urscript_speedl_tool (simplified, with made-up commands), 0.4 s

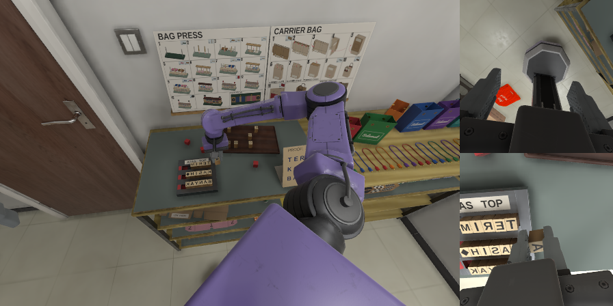R -57 600 457, 0 100 0, 97 0 25, 21. L -394 285 58, 0 100 0, 69 0 72, 94. Head -46 51. Camera 691, 0 78 63, 100 0 0

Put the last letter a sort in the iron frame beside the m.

right: speedl(in_tool([0.055, -0.137, -0.015, -0.01, -0.01, -1.48]), a=5)
right: rq_move(255)
left: speedl(in_tool([0.000, 0.000, 0.000, 0.00, 0.00, 0.00]), a=5)
left: rq_move(0)
set_head([0.00, 0.00])
